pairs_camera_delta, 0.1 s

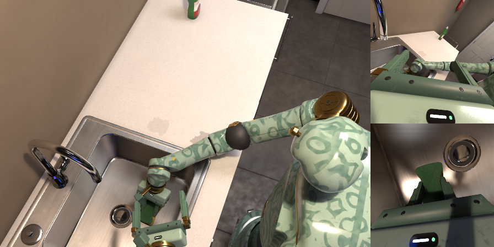R -133 320 1379, -22 79 57, -88 -41 22, 41. L -65 197 943, -9 -74 67, 96 -25 -15, 110. Camera 2131, 0 -48 -88

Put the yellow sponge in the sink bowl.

R: position x=+0 y=+1 z=+2 rotation rx=+0.1 ry=+0.0 rz=+0.1 grip=-2 | L: position x=+0 y=+0 z=+0
